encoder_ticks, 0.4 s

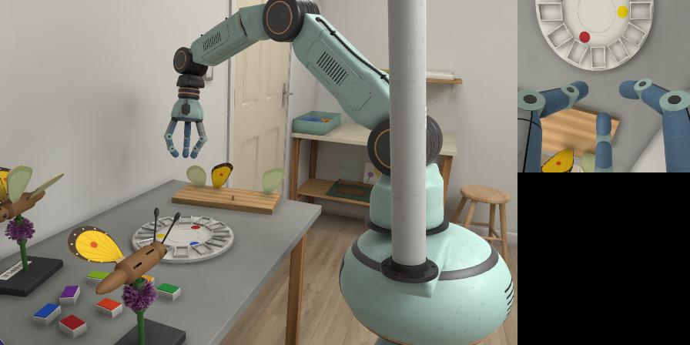R joints 8 37 70 14 72 -19, 567 -24 1001, -8 22 -97, 99 11 -6, 38, tips 0 -27 146, 24 14 146, -23 13 147. Torso joints 274. Base. Camera -196 882 1299, 48 -83 -29, -86 -51 4
2135,2467,2850,2204,2867,1835,38,0,-27,146,24,14,146,-23,13,147,274,0,0,2048

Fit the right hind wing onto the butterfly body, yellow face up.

2230,2521,2793,2204,2765,1857,38,0,-27,146,24,14,146,-23,13,147,274,0,0,2048
